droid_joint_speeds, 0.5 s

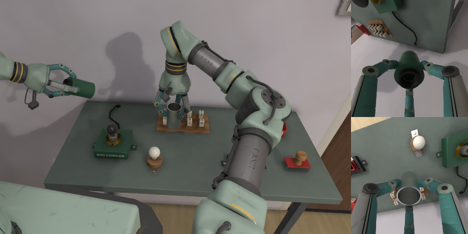R joints 92 21 -76 80 -139 132 138, 560 -106 150, 0 1 -100, 61 79 1, 41, tips 0 -29 146, 24 14 146, -25 14 146. L joints 50 50 -26 102 -124 82 126, 607 259 163, 59 -57 -57, -17 61 -77, 52, tips 0 34 146, 30 -17 146, -29 -17 146. Torso joints 270. Camera -43 -192 641, 76 10 -64, 16 -99 4

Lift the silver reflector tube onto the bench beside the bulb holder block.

[-0.28, 0.02, 0.01, 0.06, -0.09, -0.22, 0.13, 0.82, 0.000, 0.000, 0.000, 0.000, 0.000, 0.000, 0.000, 0.000, 0.000, 0.00, 0.00, 0.00, 0.00, 0.00, 0.00, 0.00, 0.74, 0.000, 0.000, 0.000, 0.000, 0.000, 0.000, 0.000, 0.000, 0.000, 0.000]
